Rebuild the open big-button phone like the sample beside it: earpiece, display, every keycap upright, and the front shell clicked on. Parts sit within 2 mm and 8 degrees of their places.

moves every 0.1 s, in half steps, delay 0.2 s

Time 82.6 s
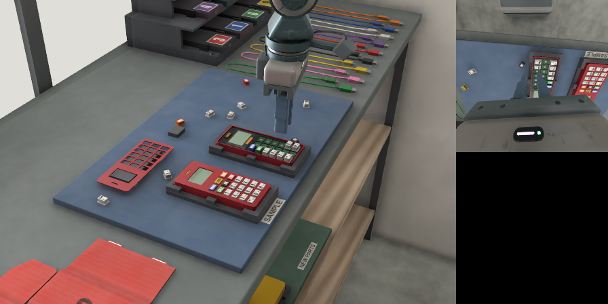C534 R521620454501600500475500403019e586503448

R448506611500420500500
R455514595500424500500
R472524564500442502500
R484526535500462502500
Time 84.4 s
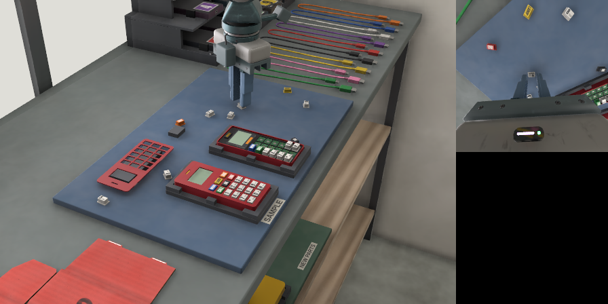C534 R506629487501600500558499419019e579524472

hold
hold
R500500500500500500490
hold
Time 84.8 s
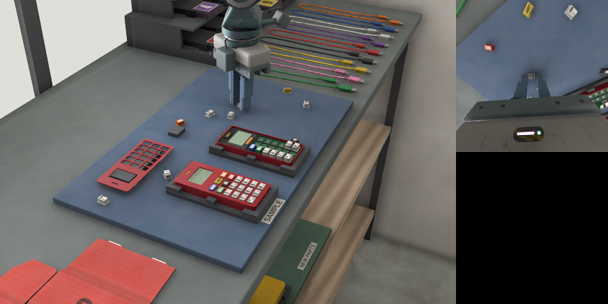C534 R506631487501600500558499419019e578525472

hold
R500500500500500500495
hold
hold
R500500500500500500504
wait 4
R500490500
R500478498500504502500
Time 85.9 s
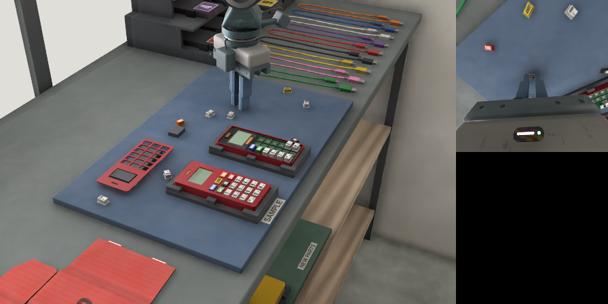C534 R506631487501600500558499419012e578525472

R505466488500516502500
R512462469500534500500
R526460436500554500500
R537466406500570498500e520434435
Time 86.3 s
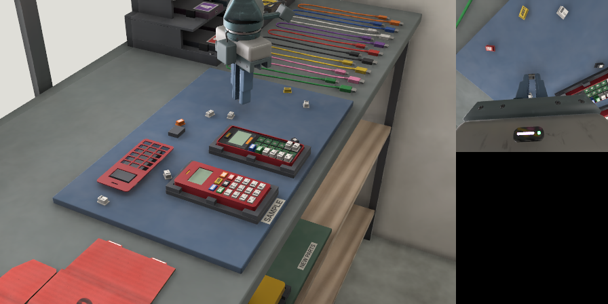C534 R506626485500600500552500415012e580522471

R546478387500578498500e520436425
R548494385500580498500e514444423
R544504393498580500500
R537508408498576500500
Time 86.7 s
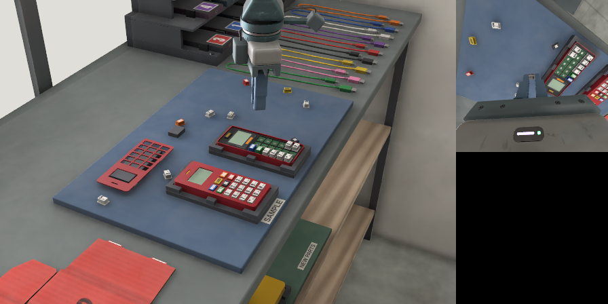C534 R514620466500600500505500400012e583510459

R525516439498560500500
R514518467500538500500
R505514488500518498500
R502508496
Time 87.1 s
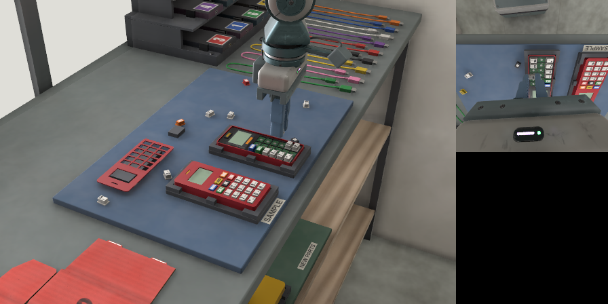C534 R520622450500600500459500409012e584503445

R500506500
hold
hold
hold
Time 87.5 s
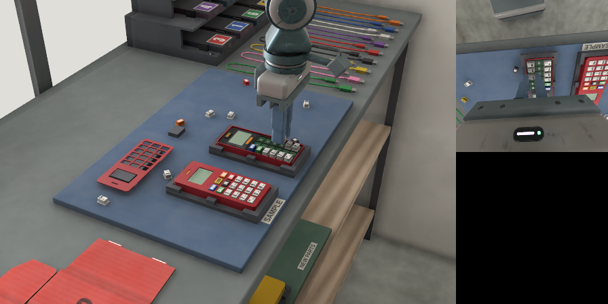C534 R521624449501600500454500411012e583503444

hold
R500502500
R500506500
R500508500
R500508500
R500506500
R500504500500502500510
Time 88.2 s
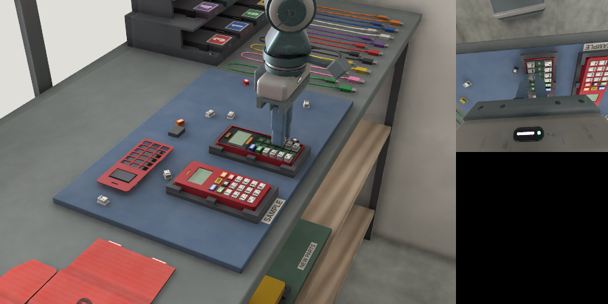C534 R521625449501600500454500411012e582504444

R500502500500502500507
hold
hold
hold
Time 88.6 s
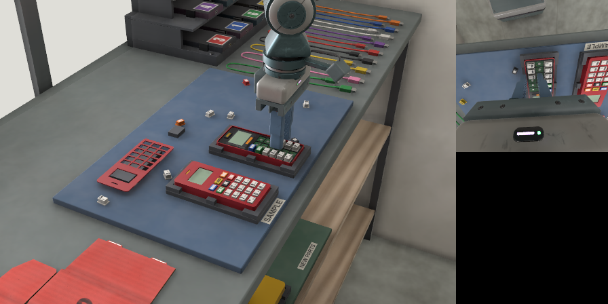C534 R521626449501600500454501411019e582504445

hold
R500490500
R498480502
R493470510500498500500
R485470523500496500500
R467480550500492500500
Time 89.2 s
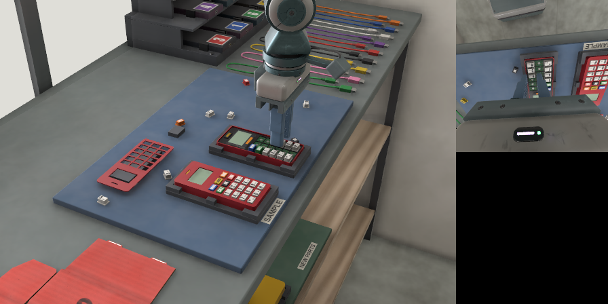C534 R521624449501600500454500411019e583503444

R448492575500490500500
R437500590500490500500
R437502592500492500500
R443506581500492502500
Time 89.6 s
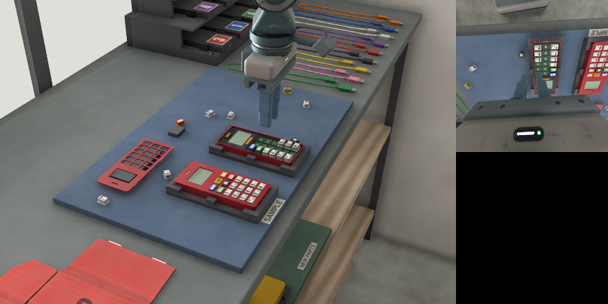C534 R514620458501600500458500409019e582506448

R450514571500492502500
R467522548500492500500
R481526525e483532523
R492522508
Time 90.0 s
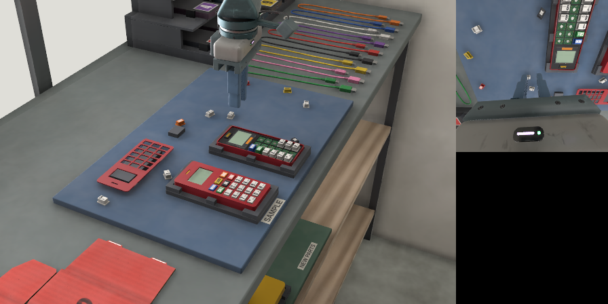C534 R502622475501600500464500407019e575516457

R498512502502500502500
R500504500
hold
hold
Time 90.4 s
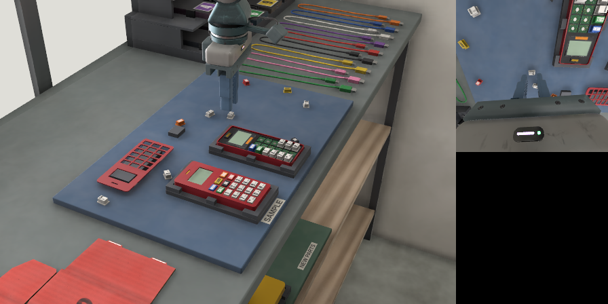C534 R500626479501600500466500406019e572520461

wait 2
R500510500
R500518502
R500520500
R500516500
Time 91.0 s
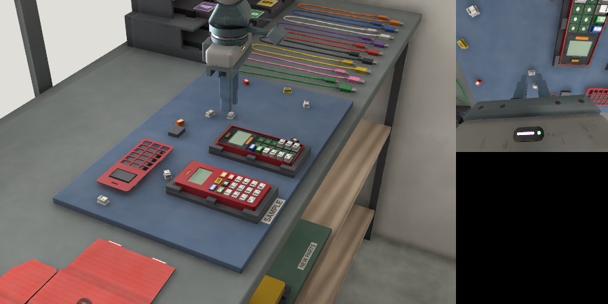C534 R500626479500600500466501406019e572520460

R500512500
R500508500
hold
hold
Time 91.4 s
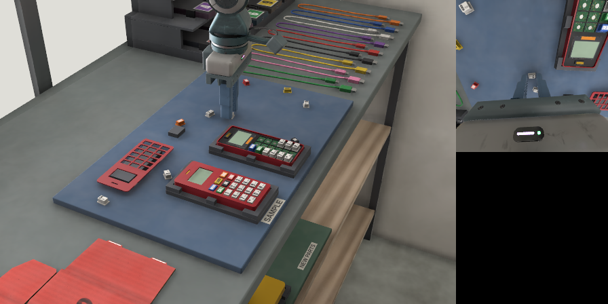C534 R500630479501600500466501406019e571522461

R500500500500500500490
hold
R500500500500500500495
hold
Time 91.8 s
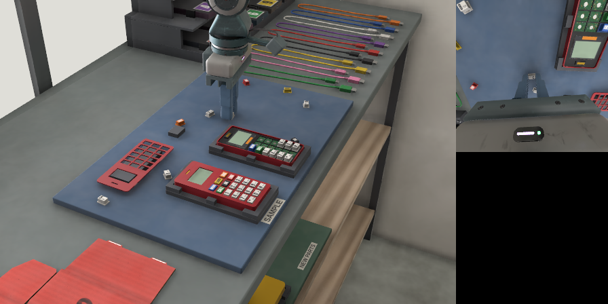C534 R500631479501600500466501406013e571522461

hold
R500500500500500500504
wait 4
R500490500
R502480498
R507468490500502500500
R515462477500504500500
R529460454500506500500
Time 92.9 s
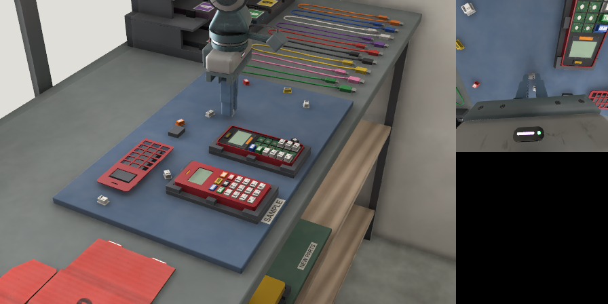C534 R500628478501600500466501406012e571521461

R544464431500508500500
R553478417500510500500
R555494415498510498500
R552504421498510498500
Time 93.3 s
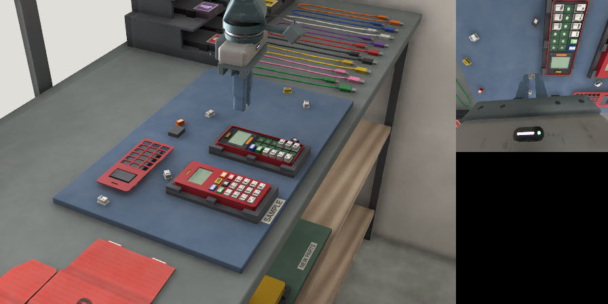C534 R507620468500600501461501408012e577512455

R544510433498508500500
R529514454500506500500
R515516475500504500500
R506514492
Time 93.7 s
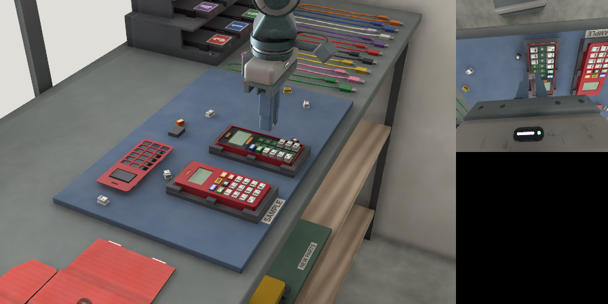C534 R517621453500600500455500411012e582504446

R502510498
hold
hold
R500500500
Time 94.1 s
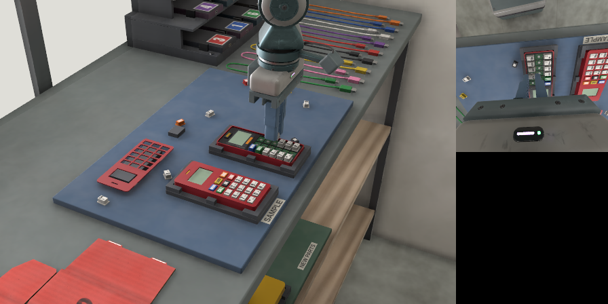C534 R518624451500600500454500411012e582504445

hold
hold
R500504500
R500508500
R500510500
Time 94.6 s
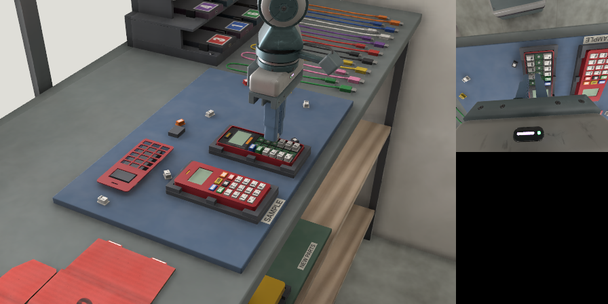C534 R518624451500600500454500411012e582504445

R500508500
R500506500
R500504502500502500510
R500502502500502500507
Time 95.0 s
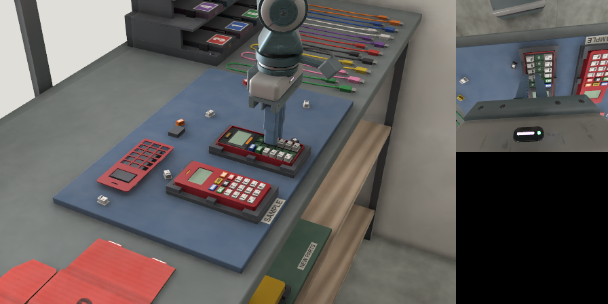C534 R518626450500600500454500411012e581505445

hold
hold
hold
hold
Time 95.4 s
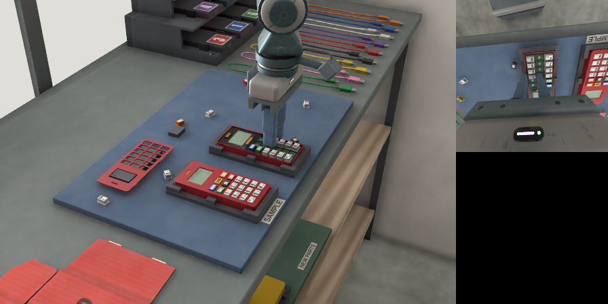C534 R518626451500600500454500411019e580505445

R500490500
R500480502502502498500
R499470512502520500500
R496470528500546500500
R491480561500576500500e503502510
R487492591500596500500
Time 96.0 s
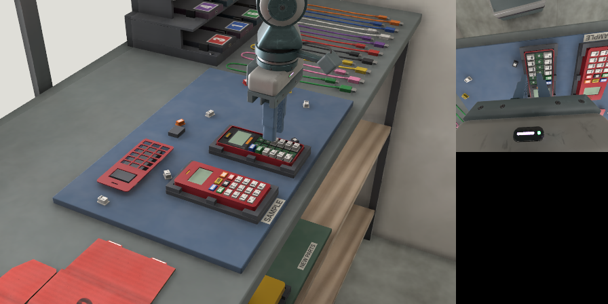C534 R518623451501600501449501414019e582504444

R486500611500606500500
R485500615500610502500
R485500615500610502500
R485500617500610500500
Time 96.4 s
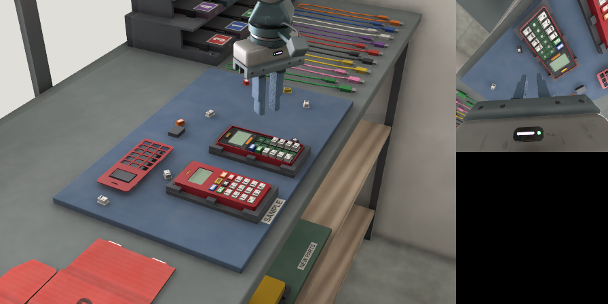C534 R516620468501600501408501460019e580506447

R485500617500608500500
R484502613502608502500
R486508603502608502500
R487514589500602500500
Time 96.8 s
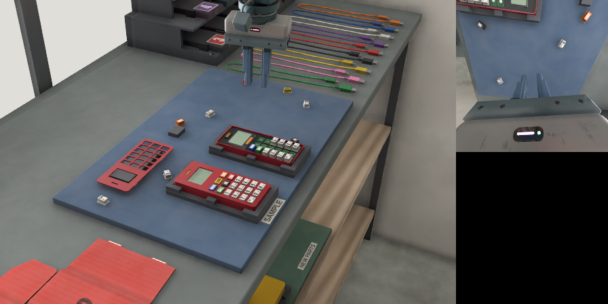C534 R513620492501600500407501537019e574513452

R491524559500578500500
R496528532502550500500e485528515
R499520512502524502500
R500512504
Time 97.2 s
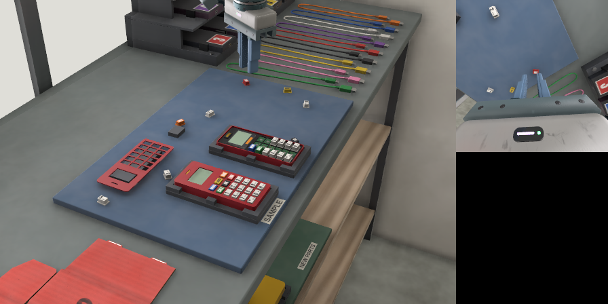C534 R510623510501600500452501588019e567523457

hold
R500502498
R500500500500500500500
hold
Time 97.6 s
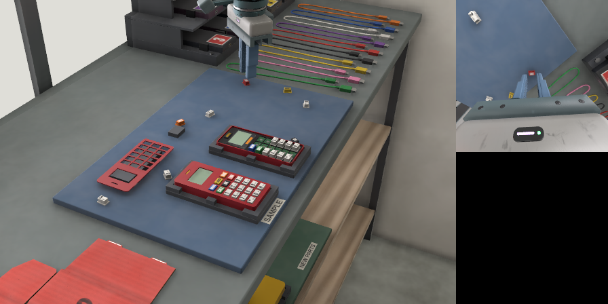C534 R510626511501600501462500592019e567525458

hold
R500508500
R500516500
R500520500
R500516500
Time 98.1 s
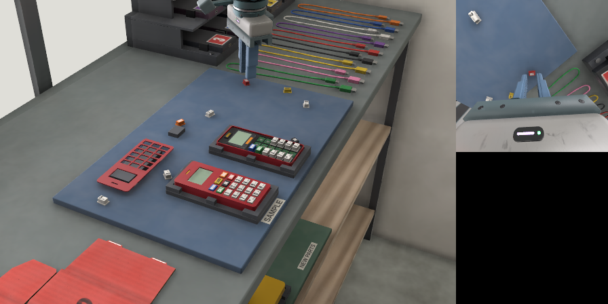C534 R510626511501600501462500592019e566525459

R500512500
hold
R500502500
R500500500500502500490
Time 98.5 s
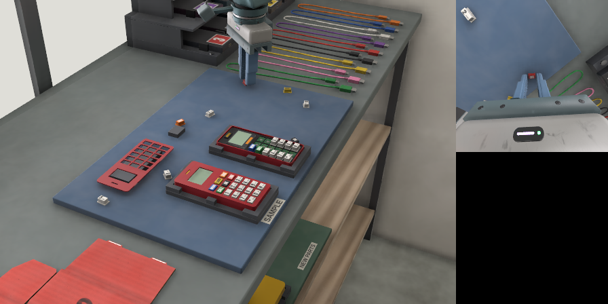C534 R510630511501600501462500592019e566527459

hold
hold
R500500500500500500495
hold
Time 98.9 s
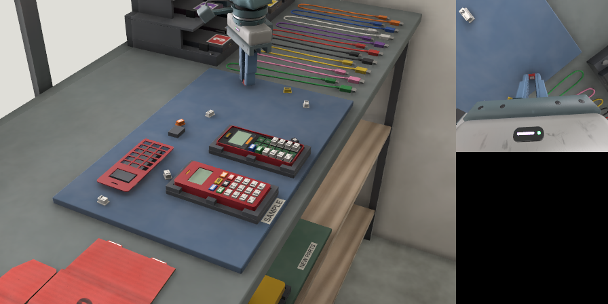C534 R510630511501600501463500593012e565527459

hold
R500500500500500500504
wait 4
R500490500
R502480498500496500500
R501468488500478500500
R504462472500454500500
R505460442500426500500
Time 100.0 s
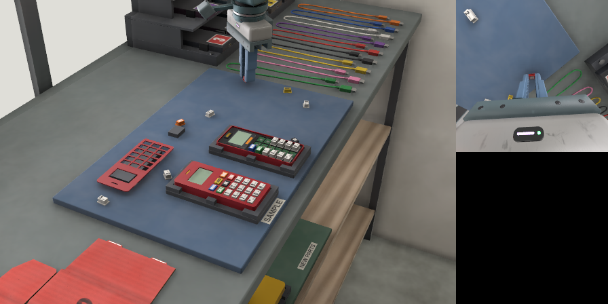C534 R510628511501600501460500592012e566526459

R509464411500404500500
R510478391500392500500
R512492387500390498500
R511500385500390498500
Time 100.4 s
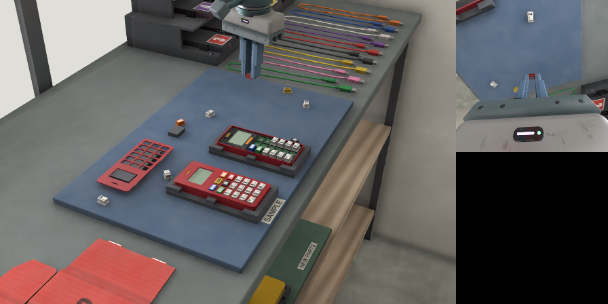C534 R511620498500600501418500557012e572517454

R509500385500390498500
R509498385498390500500e527474482
R510500389498392500500e523478489
R510504401500392500500e518484491
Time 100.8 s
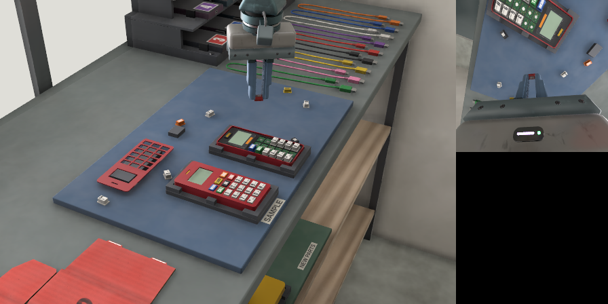C534 R513620474500600501402501481012e578508448

R509510415500398500500
R507514442500422498500
R502516468500450498500
R501514488500476500500
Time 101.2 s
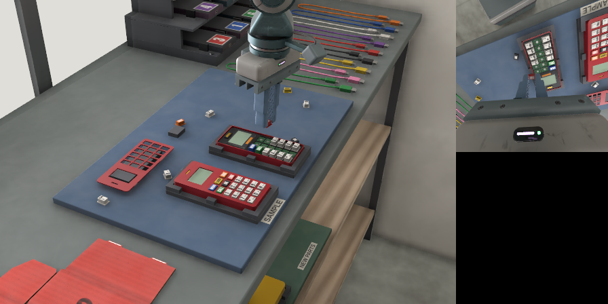C534 R515621455500600500440500420012e581505445

R500510496
R500504500
hold
hold
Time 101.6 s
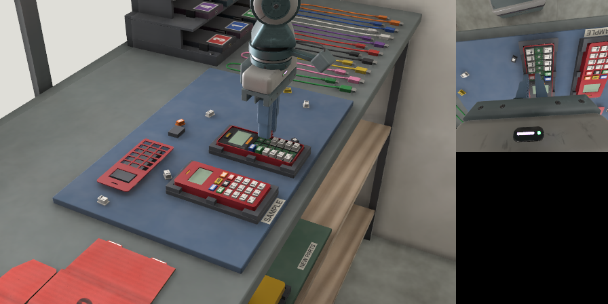C534 R515624452500600501454501411012e580506446

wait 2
R500504500
R500510500
R500512500
R500508500
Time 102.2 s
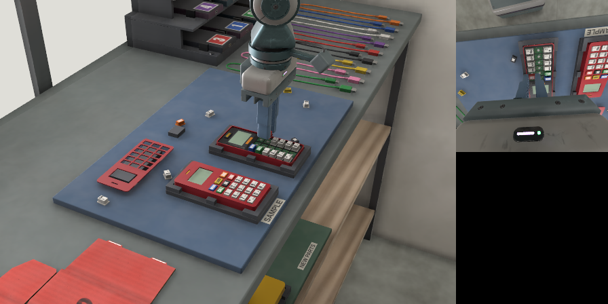C534 R515624452500600501453501412012e580506446

R502506500
R502504500500500500510
R500502500500500500507
hold
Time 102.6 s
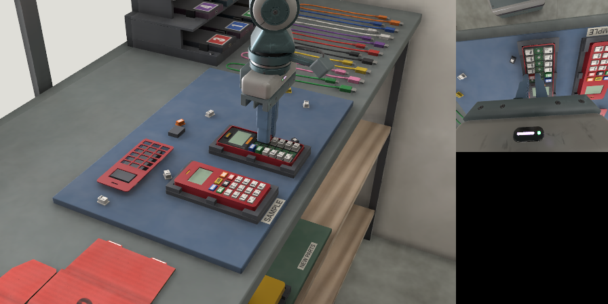C534 R515626452500600501453501412012e579507446

hold
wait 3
R500490500
R500480500500496498500
R494472504502478498500
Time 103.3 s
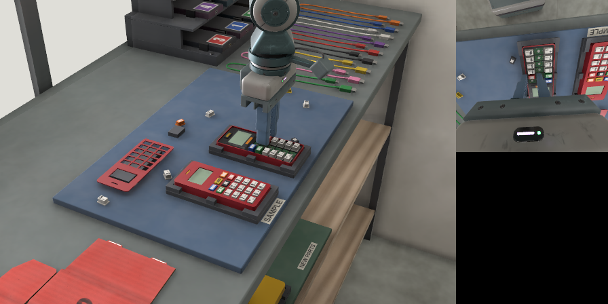C534 R515626452500600500453501412019e579507446

R484470509500454498500
R467480518500424500500
R453492527500400500500
R442500533500388498500
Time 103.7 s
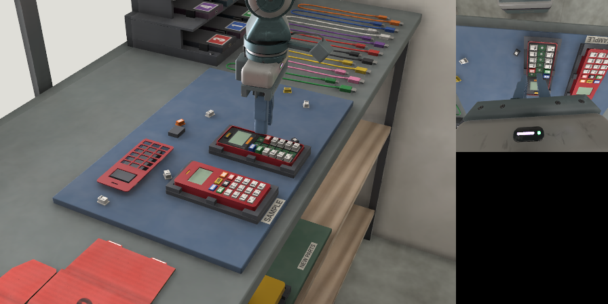C534 R513620453501600501474501404019e581506447

R438500534500388498500e473554560
R438500536498388500500
R440500535498388500500
R440500535500386500500
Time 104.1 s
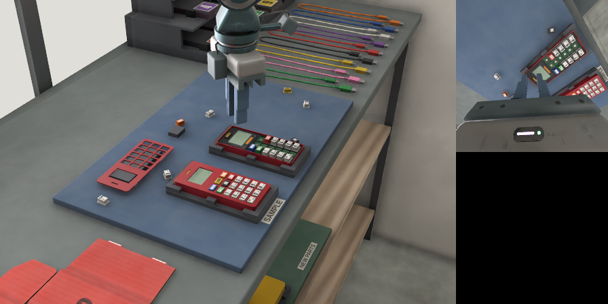C534 R501620460502600501549500413019e576514457

R438500532500386500500
R438500534500388500500
R440502533500388500500
R446506531500388502500
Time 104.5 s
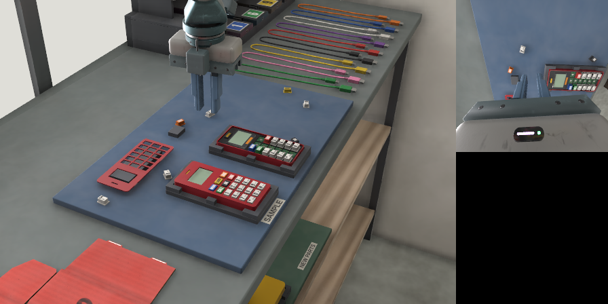C534 R489620467502600501597498475019e570527466

R453514527500394502500
R469522518500418500500
R482528509500448500500e484540509
R492522502500474500500
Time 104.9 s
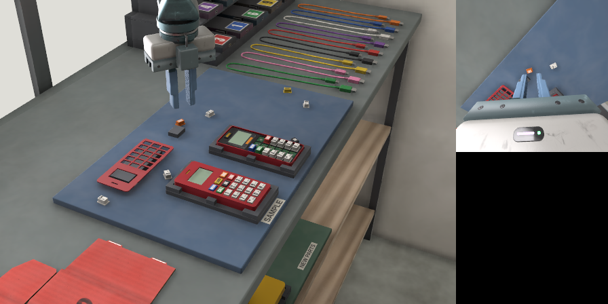C534 R478622473501600501588499548019e563540470

R498512502
hold
hold
hold
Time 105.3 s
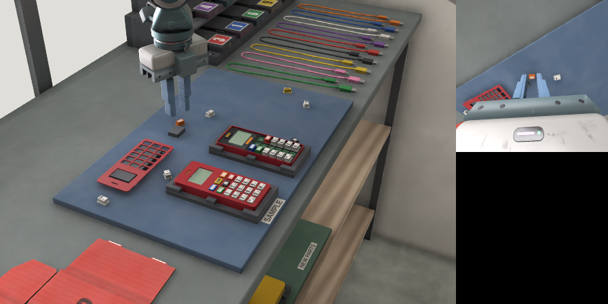C534 R477626474502600501578498562019e561546471

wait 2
R500508500
R500518498
R500520498
R500516500
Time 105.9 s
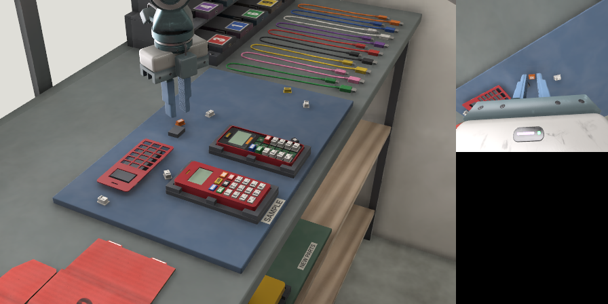C534 R477627474502600501578498562019e561546471

R500510500
R500508500
hold
hold
